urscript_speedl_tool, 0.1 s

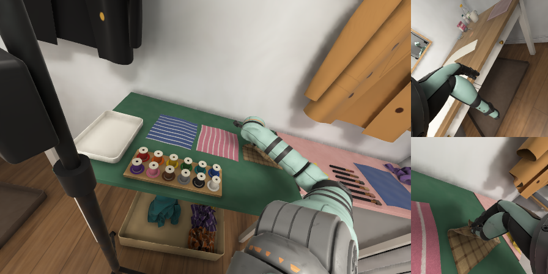R 352 436 555, 16 96 25, 81 -27 52, 0, tips 12 30 103, 18 39 104, 3 37 105. L -542 332 33, 0 100 0, 89 0 -45, 81, tips 13 10 103, 18 -89 104, 3 -89 105. Base. Head -55 30. Camera 500, 17 63 76, 97 -26 0

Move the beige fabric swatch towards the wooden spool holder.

speedl(in_tool([-0.013, -0.034, -0.001, -0.12, 0.02, -0.01]), a=5) # right
rq_move(255) # right
set_thumb([0.000, 0.000, 0.000]) # right
set_index([0.000, 0.000, 0.000]) # right
set_middle([0.000, 0.000, 0.000]) # right
speedl(in_tool([0.000, 0.000, 0.000, 0.00, 0.00, 0.00]), a=5) # left
rq_move(0) # left
set_thumb([0.000, 0.000, 0.000]) # left
set_index([0.000, 0.000, 0.000]) # left
set_middle([0.000, 0.000, 0.000]) # left
set_base([0.000, 0.000, 0.00])
set_head([0.00, 0.00])
